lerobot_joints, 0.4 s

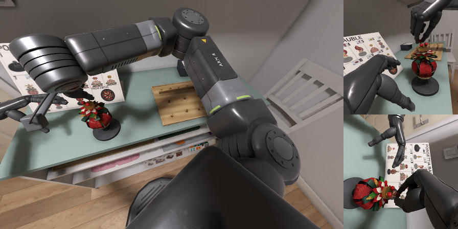R joints 111 24 -90 114 59 -90 51, 491 -44 1008, 25 -38 -89, 86 51 2, 2, tips 15 34 124, 16 58 125, 6 44 70, -10 40 62, -21 40 56. L joints 68 21 -37 52 113 -89 -45, 562 82 930, -39 -54 -74, -32 84 -44, 96, tips 15 12 123, 21 -106 124, 4 -106 125, -13 -107 122, -28 -104 102. Torso joints 227. Base. Head -43 49. Camera 102 -52 1305, 40 -44 -80, -67 -74 7
{"right_j1.pos": 111.2, "right_j2.pos": 23.8, "right_j3.pos": -90.2, "right_j4.pos": 114.0, "right_j5.pos": 59.1, "right_j6.pos": -89.6, "right_j7.pos": 50.6, "right_grip.pos": 2, "right_thumb_x.pos": 15.3, "right_thumb_y.pos": 34.1, "right_thumb_z.pos": 124.1, "right_index_x.pos": 16.0, "right_index_y.pos": 57.9, "right_index_z.pos": 125.4, "right_middle_x.pos": 6.5, "right_middle_y.pos": 43.7, "right_middle_z.pos": 69.7, "right_ring_x.pos": -9.6, "right_ring_y.pos": 40.5, "right_ring_z.pos": 62.4, "right_little_x.pos": -21.4, "right_little_y.pos": 40.0, "right_little_z.pos": 56.2, "left_j1.pos": 68.2, "left_j2.pos": 21.4, "left_j3.pos": -37.0, "left_j4.pos": 52.5, "left_j5.pos": 113.3, "left_j6.pos": -88.5, "left_j7.pos": -44.6, "left_grip.pos": 100, "left_thumb_x.pos": 15.1, "left_thumb_y.pos": 12.0, "left_thumb_z.pos": 123.1, "left_index_x.pos": 21.1, "left_index_y.pos": -105.7, "left_index_z.pos": 124.2, "left_middle_x.pos": 4.0, "left_middle_y.pos": -106.2, "left_middle_z.pos": 125.3, "left_ring_x.pos": -12.5, "left_ring_y.pos": -106.9, "left_ring_z.pos": 121.5, "left_little_x.pos": -28.1, "left_little_y.pos": -104.4, "left_little_z.pos": 102.2, "t1.pos": 226.7, "forward.pos": 0.0, "left.pos": 0.0, "turn_left.pos": 0.0, "pan.pos": -42.5, "tilt.pos": 49.0}

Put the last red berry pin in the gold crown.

{"right_j1.pos": 111.0, "right_j2.pos": 23.6, "right_j3.pos": -90.2, "right_j4.pos": 113.4, "right_j5.pos": 59.7, "right_j6.pos": -89.9, "right_j7.pos": 50.6, "right_grip.pos": 0, "right_thumb_x.pos": 15.6, "right_thumb_y.pos": 38.1, "right_thumb_z.pos": 123.0, "right_index_x.pos": 16.5, "right_index_y.pos": 54.2, "right_index_z.pos": 124.3, "right_middle_x.pos": 6.4, "right_middle_y.pos": 43.6, "right_middle_z.pos": 69.4, "right_ring_x.pos": -9.7, "right_ring_y.pos": 40.5, "right_ring_z.pos": 63.0, "right_little_x.pos": -21.2, "right_little_y.pos": 40.0, "right_little_z.pos": 56.0, "left_j1.pos": 68.2, "left_j2.pos": 21.4, "left_j3.pos": -37.0, "left_j4.pos": 52.5, "left_j5.pos": 113.3, "left_j6.pos": -88.5, "left_j7.pos": -44.6, "left_grip.pos": 100, "left_thumb_x.pos": 15.1, "left_thumb_y.pos": 12.0, "left_thumb_z.pos": 123.1, "left_index_x.pos": 21.1, "left_index_y.pos": -105.7, "left_index_z.pos": 124.2, "left_middle_x.pos": 4.0, "left_middle_y.pos": -106.2, "left_middle_z.pos": 125.3, "left_ring_x.pos": -12.5, "left_ring_y.pos": -106.9, "left_ring_z.pos": 121.5, "left_little_x.pos": -28.1, "left_little_y.pos": -104.4, "left_little_z.pos": 102.2, "t1.pos": 226.8, "forward.pos": 0.0, "left.pos": 0.1, "turn_left.pos": 0.0, "pan.pos": -42.5, "tilt.pos": 49.0}
